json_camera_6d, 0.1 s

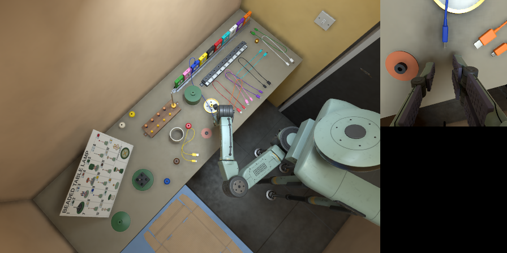R 168 -17 1433, -2 23 97, 90 -42 12, 27. Base. Camera 1440, 1 -23 -97
{"arm": {"position": [0.168, -0.017, 1.433], "rotation": [-0.434, -0.879, 0.197, 0.901, -0.418, 0.116], "gripper": 0.027}, "base": [0.000, 0.000, 0.000]}

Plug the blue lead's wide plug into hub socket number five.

{"arm": {"position": [0.167, -0.025, 1.411], "rotation": [-0.433, -0.879, 0.199, 0.901, -0.418, 0.116], "gripper": 0.027}, "base": [0.000, 0.000, 0.000]}
